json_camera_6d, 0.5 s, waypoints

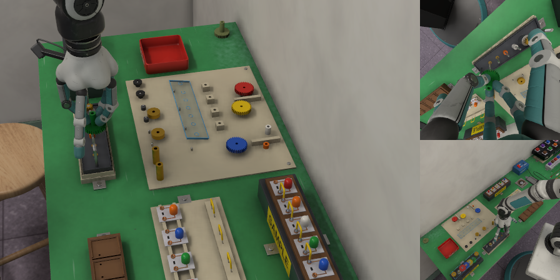R -214 -44 1232, -1 75 66, 98 -13 16, 8, tips 0 -12 148, 98 -32 140, 7 9 147, -8 9 147, -98 -32 141. Base. Camera 904, 1 -75 -66
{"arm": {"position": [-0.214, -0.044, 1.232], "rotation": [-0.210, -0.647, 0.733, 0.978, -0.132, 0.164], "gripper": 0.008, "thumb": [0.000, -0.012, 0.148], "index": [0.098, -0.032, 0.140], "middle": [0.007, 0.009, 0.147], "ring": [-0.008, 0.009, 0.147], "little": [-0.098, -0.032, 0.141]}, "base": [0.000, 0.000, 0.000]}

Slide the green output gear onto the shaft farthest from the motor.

{"arm": {"position": [-0.221, -0.028, 1.250], "rotation": [-0.211, -0.647, 0.733, 0.978, -0.132, 0.164], "gripper": 0.000, "thumb": [0.000, -0.006, 0.144], "index": [0.098, -0.032, 0.140], "middle": [0.006, 0.007, 0.146], "ring": [-0.004, 0.001, 0.143], "little": [-0.099, -0.032, 0.140]}, "base": [0.000, 0.000, 0.000]}
